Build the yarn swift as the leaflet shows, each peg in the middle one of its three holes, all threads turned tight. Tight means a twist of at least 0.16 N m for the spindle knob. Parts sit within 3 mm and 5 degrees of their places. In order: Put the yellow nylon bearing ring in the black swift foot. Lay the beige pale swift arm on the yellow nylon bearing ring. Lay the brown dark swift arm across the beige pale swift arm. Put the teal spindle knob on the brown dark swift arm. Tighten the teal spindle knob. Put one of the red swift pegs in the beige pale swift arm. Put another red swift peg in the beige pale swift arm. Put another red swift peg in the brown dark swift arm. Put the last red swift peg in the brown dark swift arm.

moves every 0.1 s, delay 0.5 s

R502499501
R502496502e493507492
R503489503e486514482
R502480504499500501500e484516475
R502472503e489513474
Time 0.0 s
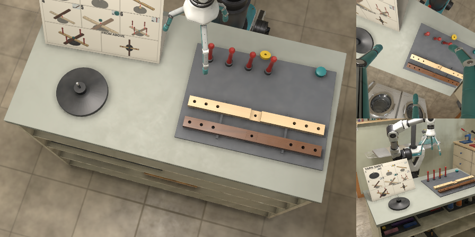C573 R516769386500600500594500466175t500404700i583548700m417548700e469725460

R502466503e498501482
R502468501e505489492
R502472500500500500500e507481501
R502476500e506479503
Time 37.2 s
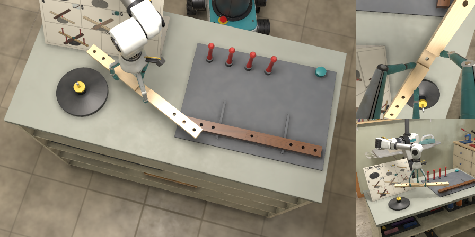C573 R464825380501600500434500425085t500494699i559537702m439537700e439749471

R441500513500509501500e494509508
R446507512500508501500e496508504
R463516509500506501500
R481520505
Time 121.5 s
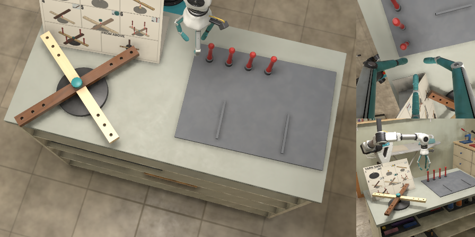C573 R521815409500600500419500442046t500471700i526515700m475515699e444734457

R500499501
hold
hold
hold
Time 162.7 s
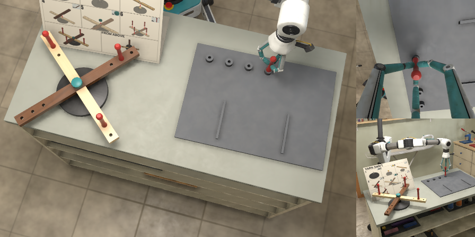C573 R580837399500600500423500436008t500491698i509505699m491506699e499756445

R449484491500504500500
R441488489500504500500
R438491489500505501500e444487486
R438492489500505501500e446489489
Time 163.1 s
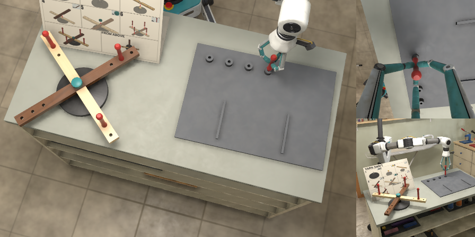C573 R578831399500600500423500436008t500491698i509505699m490506699e496752444

R438492489500505501500e447491492
R438492489501505501500e448494495
R438492489501505501500
R438493489500504501500
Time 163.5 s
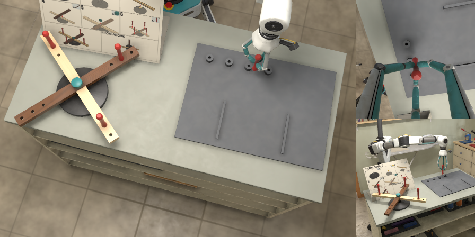C573 R560826395500600499420500440008t500491698i509505699m490506699e475745437

R439493489500504501500
R438492489500505501500e452500504
R438492489500505501500e454500506
R438492489500505501500e455501508
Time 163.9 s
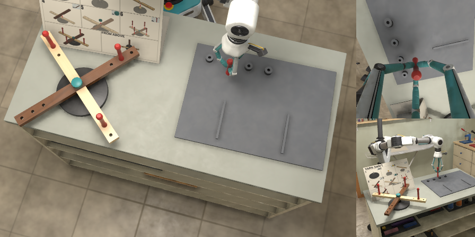C573 R537824390500600499416499445008t500491698i509505699m490506699e455742435

R439492489500504501500t500519493i471485486e458504508
R439493489500505501500e459507509
R439493488500505501500e461508510
R438493488500505501500i472486486m527483486e462508512
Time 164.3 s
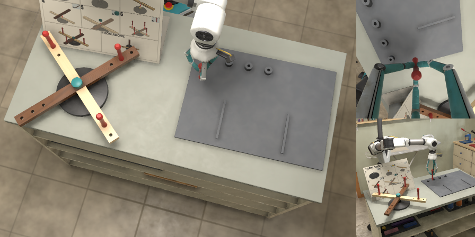C573 R515822385499600499413499450008t500491698i509505699m490506699e436741436

R438492489500504501500t500518493i473486487e465508512
R438492489500505501500m527484487e466510513
R439492489499505501500e469508513
R438492489499505501500
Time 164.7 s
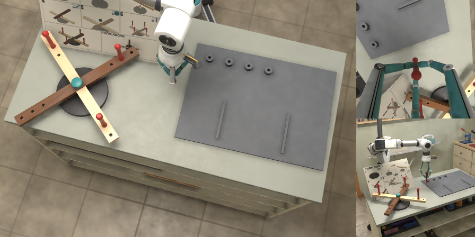C573 R492819380499600499411498455008t500491698i508505699m490506699e420743440

R439492489500505501500
R438492489500505501500
R439493488500504501500
R438492489499504501500e483508509
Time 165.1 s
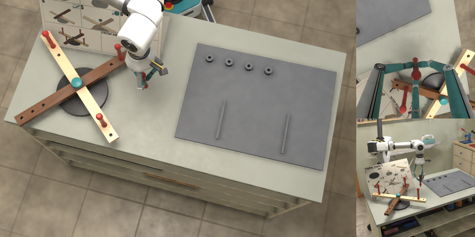C573 R469817375498600499408498461008t500491698i508505699m490506699e406746445

R438492489499504501500e485506510
R439492489499505501500e489505507
R439492489500505501500e493505505
R438492489500505501500e496504503
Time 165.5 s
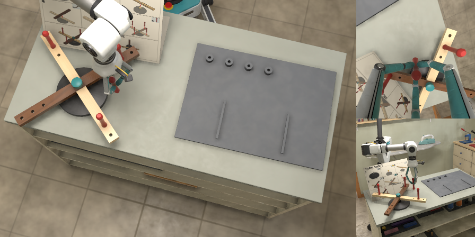C573 R447815370498600499406498467008t500491698i508505699m490506699e397749449

R438493489500505501500e500503500
R438494489499505501500e503502497
R439496489499505501500e508501493
R442502490499504501500e510503491
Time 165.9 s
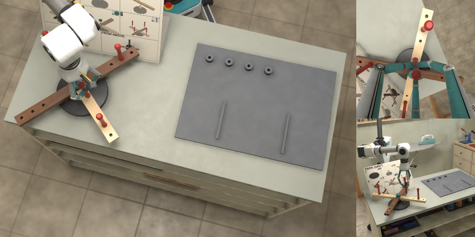C573 R424812365498600499404497472008t500491698i508505699m490506699e392751453

R448510492499504502500e512505488
R465518495e509508491
R482521498
R495515501
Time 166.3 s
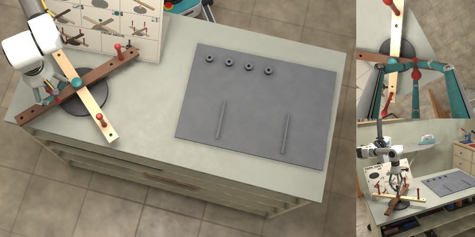C573 R401811361498600499402498478008t500491698i508505699m490506699e391752453

Rt500517494m527485486
hold
hold
hold
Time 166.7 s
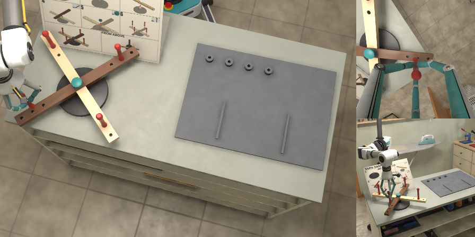C573 R384815357497600499402497482008t500491698i508505699m490506699e393754451

hold
Ri474487487m526485487
R502498504
hold
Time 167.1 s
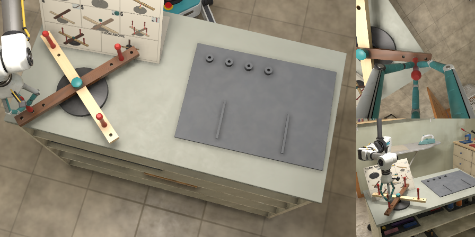C573 R383818357496600498402496482008t500490698i508505699m490506699e393755451

hold
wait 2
R500500502501501498500
R500501502501501497500
R500503502
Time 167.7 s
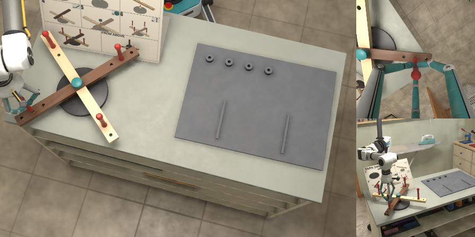C573 R383818357496600498402496482008t500490698i508505699m490506699e392755451

R500504502
R500504503
R501504503
R501504503
R501504503
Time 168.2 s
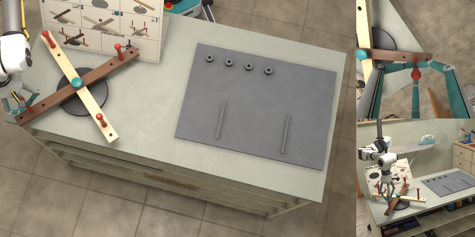C573 R383819357498600499401498483008t500490698i508505699m490506699e394755450

R501504503
R501504503
R501503503
R501503503
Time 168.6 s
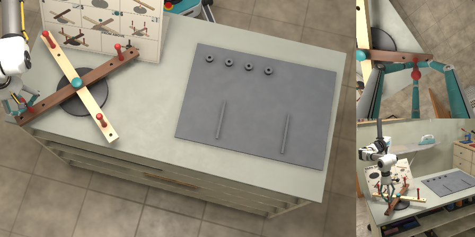C573 R383821356499600499401499483008t500490698i508505699m490506699e393756450

hold
R501500503
hold
hold
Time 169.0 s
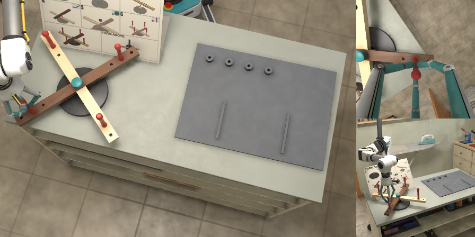C573 R383823356499600499401499483008t500490698i508505699m490506699e393757450

Rt500508497i486493494m514492494
Rt500499500i500500501m500500501
Ri501500500m499500500
Rt500499500i501501500m499501500
Rt500499500i501501499m499501499
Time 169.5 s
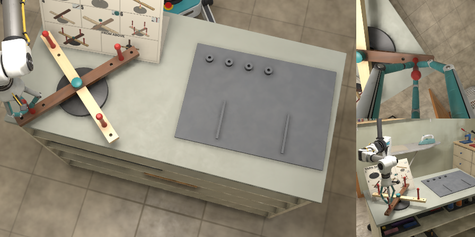C573 R383824356499600499401499483009t500490698i509505699m490506699e393757450

Rt500498500i502501500m498501500
Rt500491500i508505500m493504500
Rt500485500i513507500m488507500
Rt500487501i511506500m490506500
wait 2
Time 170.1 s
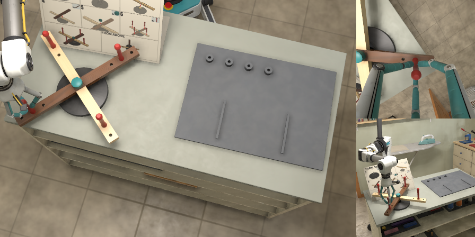C573 R383824356499600499401499483014t500488698i511507699m488507699e393757450

hold
R501492503
R501482503
R502466503
